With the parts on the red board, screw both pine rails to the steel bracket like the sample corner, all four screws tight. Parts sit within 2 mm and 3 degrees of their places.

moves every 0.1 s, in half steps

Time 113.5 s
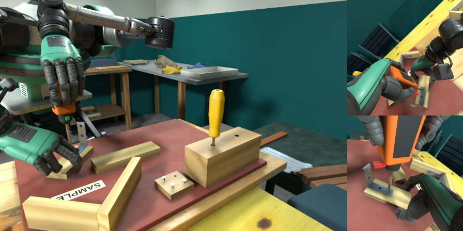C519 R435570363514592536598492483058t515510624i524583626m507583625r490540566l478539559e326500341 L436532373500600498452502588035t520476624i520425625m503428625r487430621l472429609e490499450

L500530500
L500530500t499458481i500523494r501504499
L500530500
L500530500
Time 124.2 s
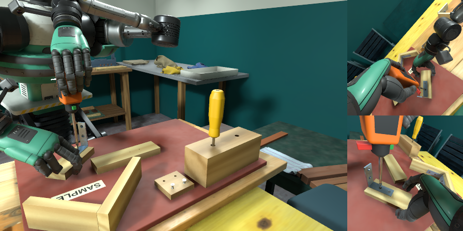C519 R436571363513592536598492483058t515510624i524583626m507583625r490540566l478539559e326500341 L439527379499600502465498594033t527475624i519424625m504429625r489433621l472429609e494497457

hold
L501500502
L501504502
L500504500
hold
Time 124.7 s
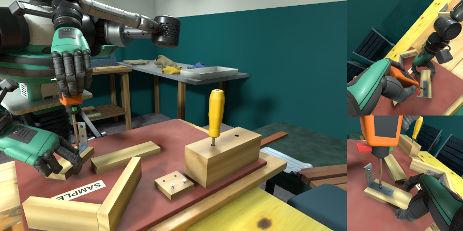C519 R436571363513592536598492483058t515510624i524583626m507583625r490540566l478539559e326500341 L439528379499600502465498594033t527475624i519424625m504429625r489433621l472429609e494497458

L500498500
Lt497459482m501514495r500502499
hold
hold
L498500501r500504499
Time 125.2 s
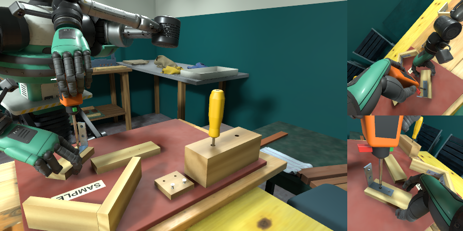C519 R436571363513592536598492483058t515510624i524583626m507583625r490540566l478539559e326500341 L439529379499600502465498594033t527475624i519424625m504429625r488433621l472429609e494498458

L498502501
L498502501
L500502500r501502499
hold
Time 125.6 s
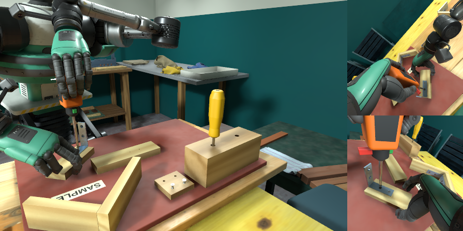C519 R436571363513592536598492483058t515510624i524583626m507583625r490540566l478539559e326500341 L439530379499600502465498594033t527475624i519424625m504429625r489433621l472429609e494498457

L501500502
Lr500504499
hold
hold
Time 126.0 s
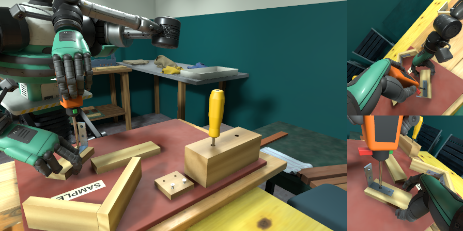C519 R436571363513592536598492483058t515510624i524583626m507583625r490540566l478539559e326500341 L439530379499600501465498594033t527475624i519424625m504429625r489434621l472429609e494498458

L500500500
hold
L498500501
hold
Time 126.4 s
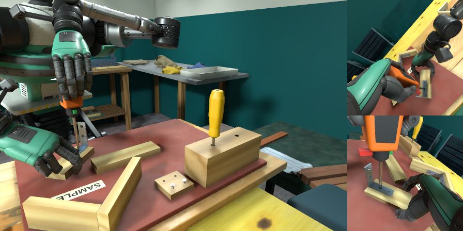C519 R436571363513592536598492483058t515510624i524583626m507583625r490540566l478539559e326500341 L439530379499600501465498594033t527475624i519424625m504429625r489434621l472429609e494498458

hold
hold
hold
hold
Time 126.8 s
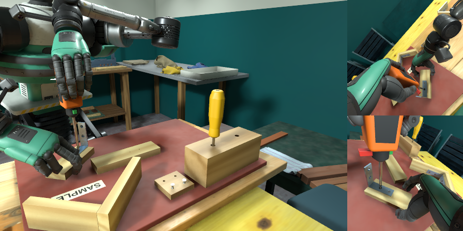C519 R436571363513592536598492483058t515510624i524583626m507583625r490540566l478539559e326500341 L439530379499600501465498594033t527475624i519424625m504429625r489434621l472429609e494498458

hold
L500500500
hold
hold
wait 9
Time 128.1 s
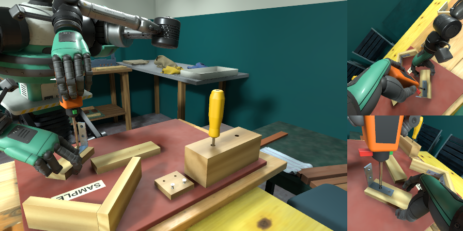C519 R436571363513592536598492483058t515510624i524583626m507583625r490540566l478539559e326500341 L439530379499600501465498594033t527475624i519424625m504429625r489434621l472429609e494498458

L498500501
L498498501
Lm500515494r500502499
hold
hold
Lr501504499
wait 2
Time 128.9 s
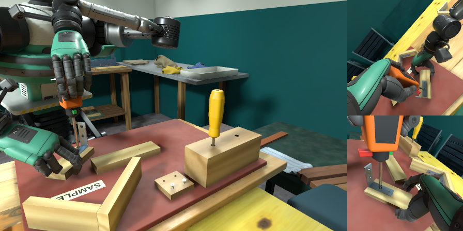C519 R436571363513592536598492483058t515510624i524583626m507583625r490540566l478539559e326500341 L439530379499600501465498594033t527475624i519424625m502429625r489434620l472429609e494498457

hold
L500500500
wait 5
Lm502514494r500503500
hold
hold
Lr500499500
hold
Lr500501500
Lr500504499
hold
Lr500501499
hold
Lr500502499
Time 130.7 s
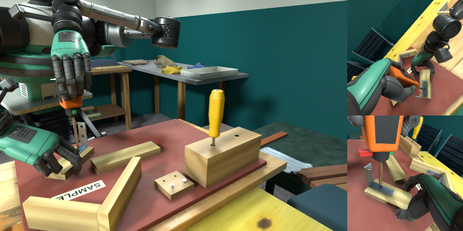C519 R436571363513592536598492483058t515510624i524583626m507583625r490540566l478539559e326500341 L439530379499600502465498594033t527475624i519424625m503429625r488433620l472429609e494498457

Lr501504499
L498498501
hold
hold
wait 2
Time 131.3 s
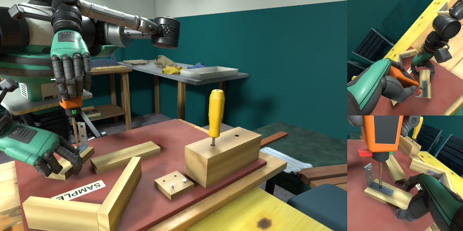C519 R436571363513592536598492483058t515510624i524583626m507583625r490540566l478539559e326500341 L439530379499600502465498594033t527475624i519424625m503429625r489434621l472429609e494498457

hold
L500500500
L500502500
L501504502
hold
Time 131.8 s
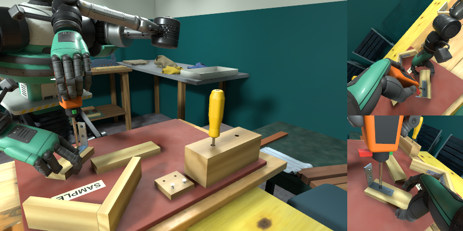C519 R436571363514592536598492483058t515510624i524583626m507583625r490540566l478539559e326500341 L439530379499600501465499594033t527475624i519424625m503429625r489434620l472429609e494498457

L500506500
hold
hold
hold
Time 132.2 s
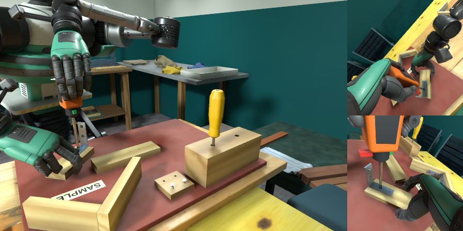C519 R436571363513592536598492483058t515510624i524583626m507583625r490540566l478539559e326500341 L439530379499600501465499594033t527475624i519424625m503429625r489434620l472429609e494498457

hold
hold
hold
hold
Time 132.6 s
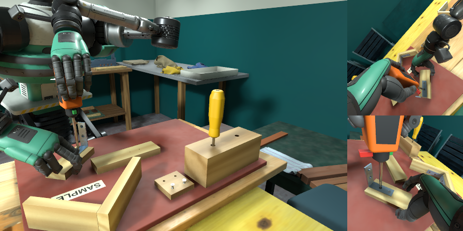C519 R436571363513592536598492483058t515510624i524583626m507583625r490540566l478539559e326500341 L439530379499600501465498594033t527475624i519424625m503429625r489434620l472429609e494498457

hold
hold
hold
hold
